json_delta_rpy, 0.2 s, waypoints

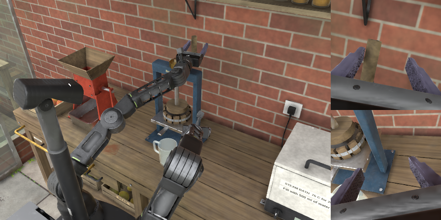R 635 -66 1120, 76 32 -57, 39 -92 0, 87. L 884 92 1416, 97 18 17, 19 -98 -1, 79. Camera -348 -608 2038, 65 48 -58, 57 -82 -4

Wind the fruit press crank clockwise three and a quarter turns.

{"right": {"position": {"x": 0.0, "y": 0.9, "z": -0.1}}, "left": {"position": {"x": 8.7, "y": 4.2, "z": -2.2}, "rotation": {"roll": 0.2, "pitch": -1.5, "yaw": -0.4}}}
